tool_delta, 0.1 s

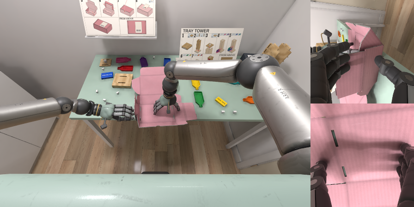R 71 686 418, 0 100 0, -100 0 -3, 126, tips 0 -76 145, 23 74 146, 0 74 146, -23 74 146. L -138 618 333, 91 42 0, -42 91 -1, 44, tips 0 32 145, 23 -30 147, 0 -30 146, -23 -30 146. Base. Head 0 56. Camera 1503, 0 83 56, 100 0 0

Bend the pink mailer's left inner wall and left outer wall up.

R503499511501500499491t500507503i500497502m500496502r500497502 L496485525494500500501t500500500i500500500m500500500r500499500 B500500500
